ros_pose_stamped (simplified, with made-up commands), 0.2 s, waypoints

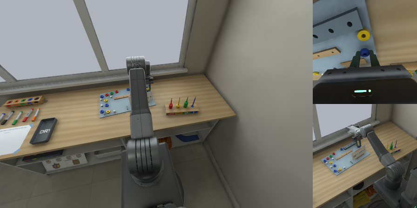R 693 -95 38, -42 5 -91, -11 -99 0, 28. Base. Head -11 49. Camera -90 -16 764, 64 -13 -76, -20 -98 0
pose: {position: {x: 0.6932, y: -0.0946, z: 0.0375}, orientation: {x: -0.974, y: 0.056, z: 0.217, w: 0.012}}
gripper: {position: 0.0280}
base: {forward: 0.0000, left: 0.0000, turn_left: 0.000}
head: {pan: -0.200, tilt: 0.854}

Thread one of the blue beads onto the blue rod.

pose: {position: {x: 0.6872, y: -0.1036, z: 0.0777}, orientation: {x: -0.975, y: 0.056, z: 0.217, w: 0.012}}
gripper: {position: 0.0014}
